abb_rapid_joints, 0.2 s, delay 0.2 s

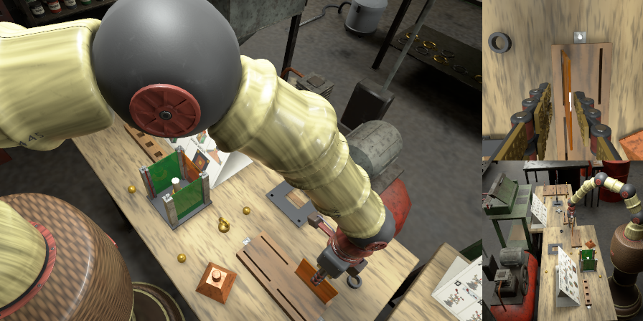R joints 48 34 34 74 1 38 52, 459 -475 141, 0 1 -100, -98 19 0, 28. Torso joints 363. Camera 139 -424 863, 51 34 -79, 61 -79 6
MoveAbsJ [48.2,34.3,33.9,74.0,0.7,37.8,52.0], vmax, fine, tool0;
g_MoveTo 28.0;
Set_torso [362.8];

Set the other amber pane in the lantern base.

MoveAbsJ [48.2,34.5,33.8,73.9,0.7,37.9,52.5], vmax, fine, tool0;
g_MoveTo 0.0;
